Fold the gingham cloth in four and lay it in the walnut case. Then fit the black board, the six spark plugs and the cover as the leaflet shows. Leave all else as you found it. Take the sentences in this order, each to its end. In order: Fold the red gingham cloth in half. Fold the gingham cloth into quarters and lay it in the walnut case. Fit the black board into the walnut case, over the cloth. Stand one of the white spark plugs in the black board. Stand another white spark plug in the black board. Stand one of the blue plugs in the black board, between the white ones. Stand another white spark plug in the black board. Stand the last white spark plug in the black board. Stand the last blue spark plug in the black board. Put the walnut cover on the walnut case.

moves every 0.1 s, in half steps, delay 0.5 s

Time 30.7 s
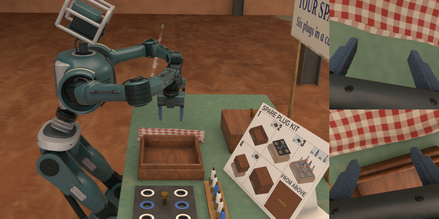C521 R508689693502597524600499494076e480629611 L511688731498595470400500507076e483642817

R498528501 L499526498
R500512500
hold
L500500500
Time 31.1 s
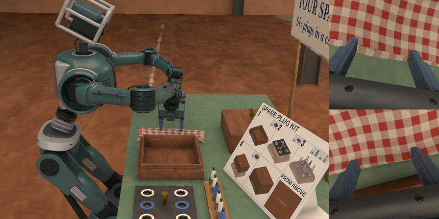C521 R509705699502595530600500493076e484636613 L511704725497587451400500507076e480653819

hold
R500500500
R499506498 L500506500
R499512498 L500512500
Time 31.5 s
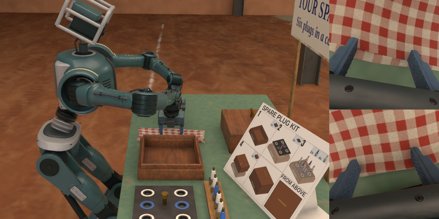C521 R509709699502595530600500493076e484638614 L511708725496587450400500508076e480655819

R500516500 L500518500
R502518499502502499500 L500520500
R502518499 L500518500
R500514500500500500495 L499514498497500499496
R500512500 L500512500500500500500
